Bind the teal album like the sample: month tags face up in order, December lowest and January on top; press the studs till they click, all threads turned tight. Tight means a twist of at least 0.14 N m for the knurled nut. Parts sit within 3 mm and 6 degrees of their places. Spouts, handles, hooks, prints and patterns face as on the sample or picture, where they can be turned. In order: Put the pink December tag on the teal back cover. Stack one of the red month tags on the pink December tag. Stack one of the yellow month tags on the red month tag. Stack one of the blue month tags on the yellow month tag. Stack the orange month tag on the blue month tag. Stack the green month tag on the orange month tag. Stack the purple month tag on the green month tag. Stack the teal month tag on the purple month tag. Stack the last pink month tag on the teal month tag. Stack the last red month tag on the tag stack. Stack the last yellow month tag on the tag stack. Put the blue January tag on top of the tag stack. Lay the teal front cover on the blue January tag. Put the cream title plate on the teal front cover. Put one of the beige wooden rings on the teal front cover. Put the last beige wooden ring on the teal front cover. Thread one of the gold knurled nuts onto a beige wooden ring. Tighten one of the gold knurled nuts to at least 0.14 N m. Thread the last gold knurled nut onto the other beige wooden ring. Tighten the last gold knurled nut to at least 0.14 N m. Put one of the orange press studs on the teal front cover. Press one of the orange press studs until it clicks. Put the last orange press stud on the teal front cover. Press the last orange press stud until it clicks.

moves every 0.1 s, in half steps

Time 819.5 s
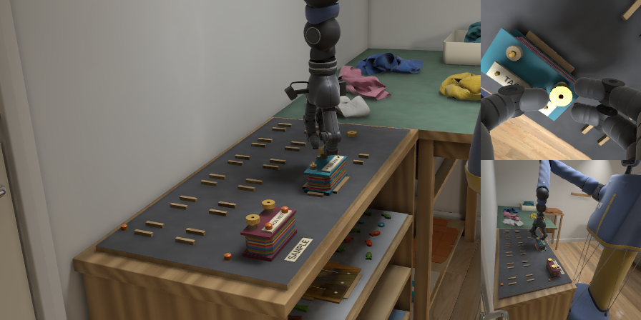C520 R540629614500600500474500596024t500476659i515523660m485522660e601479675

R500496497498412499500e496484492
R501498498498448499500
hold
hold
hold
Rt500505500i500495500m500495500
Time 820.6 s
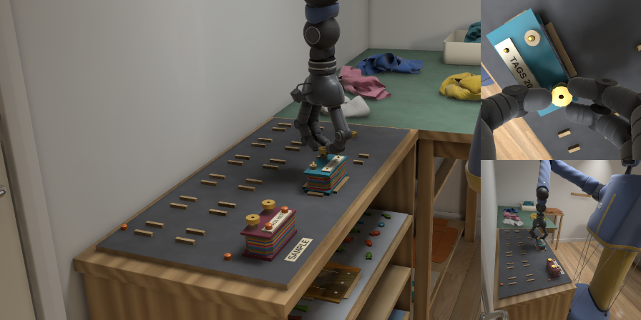C520 R540628614500600500446500584014t500479659i515515660m485515660e601477674

R500498497500512500500i500495500m500499500
R500498497500522500500t500501500i500499500e507518510
R501498496500550500500t500504498i500499498m500498498e521552529
R502500497500578500500t500507496i500497497m500495497
R503500500500596500500t500508496i500495497m500492496
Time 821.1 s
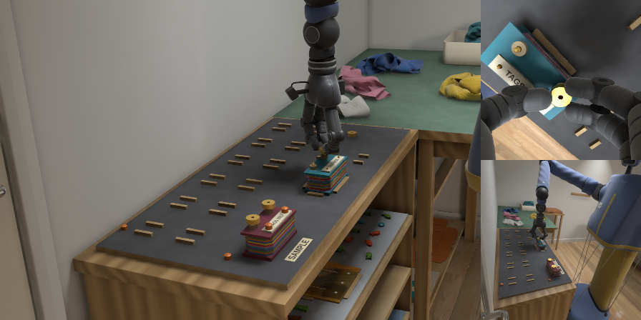C520 R539628614500600499479501598013t500479658i515513659m485515660e604484678

R501498498503600500500
R500498497503602500500e504520508
R500498497501602498500t500507497
R500500497500602500500e508518509
R500500497502602501500
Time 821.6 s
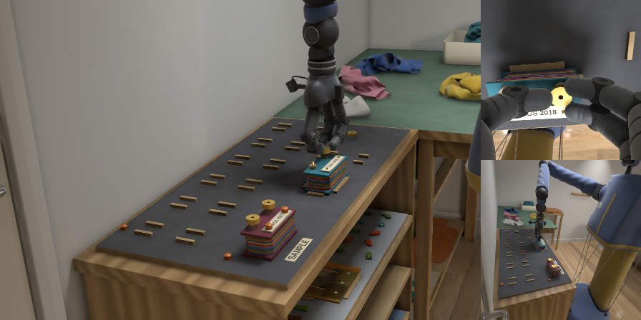C520 R539628614500600500564500577012t500480658i515513660m485515661e605488680

R501498496502602501500
R501498496500602500500e508520506
R500500497500602500500
R500498497501602498500
R500498497501602498500e504522508
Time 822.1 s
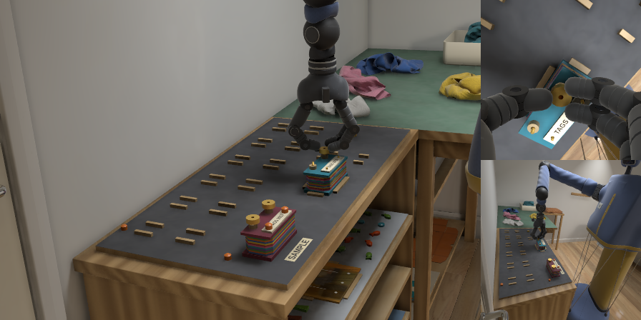C520 R540628614500600500600500495012t500480658i515513660m485516661e607493682

R500500497500600500500
R500500497502600501500e508514506
R501498496503602500500
R501498496501602498500
R500498497500600500500e510520507
